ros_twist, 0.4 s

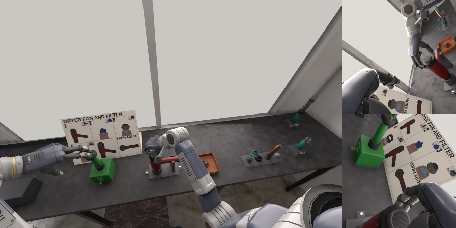R 470 21 190, 0 0 -100, 59 81 0, 52, tips 15 14 124, 24 81 125, 6 80 125, -10 42 57, -22 42 51. L 396 314 337, 30 -22 -93, -42 85 -33, 96, tips 15 12 123, 24 -105 125, 6 -106 125, -10 -41 66, -21 -39 60. Base. Camera 114 -10 812, 71 -10 -69, -14 -99 0

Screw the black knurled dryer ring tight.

right_twist: {linear: {x: -0.001, y: -0.002, z: -0.001}, angular: {x: -0.01, y: 0.00, z: -1.98}}
right_gripper: {position: 0.036}
right_thumb: {thumb_x: -0.001, thumb_y: 0.002, thumb_z: 0.000}
right_index: {index_x: 0.000, index_y: -0.002, index_z: -0.002}
right_middle: {middle_x: 0.000, middle_y: -0.004, middle_z: -0.002}
right_ring: {ring_x: 0.001, ring_y: 0.001, ring_z: -0.003}
right_little: {little_x: 0.000, little_y: 0.000, little_z: 0.000}
left_twist: {linear: {x: 0.000, y: 0.000, z: 0.000}, angular: {x: 0.00, y: 0.00, z: 0.00}}
left_gripper: {position: 0.096}
left_thumb: {thumb_x: 0.000, thumb_y: 0.000, thumb_z: 0.000}
left_index: {index_x: 0.000, index_y: 0.000, index_z: 0.000}
left_middle: {middle_x: 0.000, middle_y: 0.000, middle_z: 0.000}
left_ring: {ring_x: 0.000, ring_y: 0.000, ring_z: 0.000}
left_little: {little_x: 0.000, little_y: 0.000, little_z: 0.000}
cmd_vel: {linear: {x: 0.000, y: 0.000}, angular: {z: 0.000}}
